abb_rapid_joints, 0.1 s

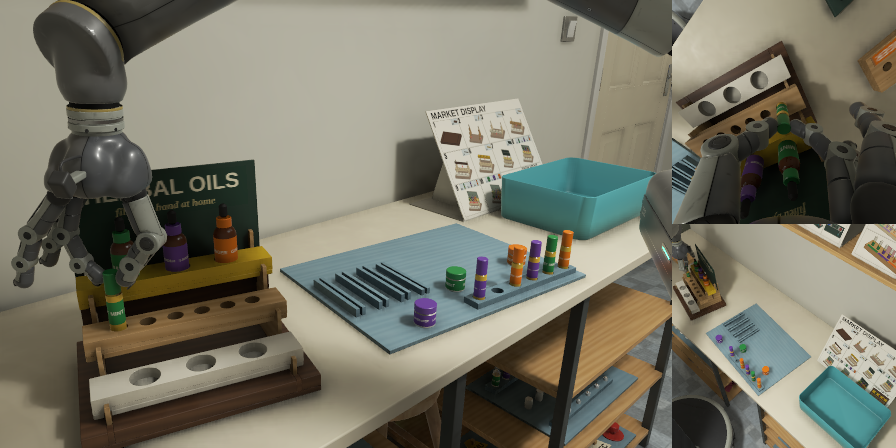R joints 0 58 22 61 -41 72 -14, 774 135 187, 6 1 -100, 96 26 6, 13, tips 0 -20 176, 30 94 176, 0 17 178, -30 98 176. Torso joints 818. Base. Camera 297 629 475, 32 -89 -34, -94 -34 0
MoveAbsJ [0.3,57.7,21.6,61.1,-40.6,71.9,-14.2], vmax, fine, tool0;
g_MoveTo 13.2;
Set_thumb [0.0,-19.8,175.6];
Set_index [30.3,94.0,175.9];
Set_middle [0.0,16.7,177.8];
Set_ring [-30.3,98.0,175.5];
Set_torso [817.8];
Set_base [0.0,0.0,0.0];

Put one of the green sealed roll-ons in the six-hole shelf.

MoveAbsJ [0.2,58.0,21.5,61.3,-40.5,71.4,-13.9], vmax, fine, tool0;
g_MoveTo 0.0;
Set_thumb [0.0,-9.1,171.4];
Set_index [30.3,94.0,175.8];
Set_middle [0.0,-1.2,170.8];
Set_ring [-30.3,97.9,175.6];
